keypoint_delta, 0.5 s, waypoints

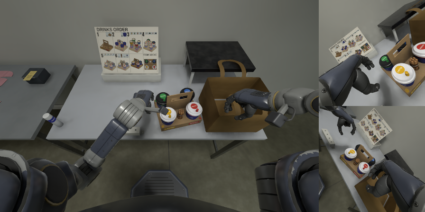R 279 399 236, 0 100 0, -48 0 88, 24, tips 15 27 124, 24 66 126, 6 66 125, -10 40 66, -22 39 60. L -46 492 336, 12 97 21, -6 22 -97, 53, tips 15 -13 124, 24 -80 126, 6 -81 126, -10 -40 66, -22 -39 59. Base. Head 0 56. Camera 720, 0 83 56, 100 0 0

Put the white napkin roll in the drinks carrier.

R500500500500500500500500500t500500500m500500500r500500500l500500500 L301500476524496497497505489t500500500i500500500r500500499l500500500 B500500500
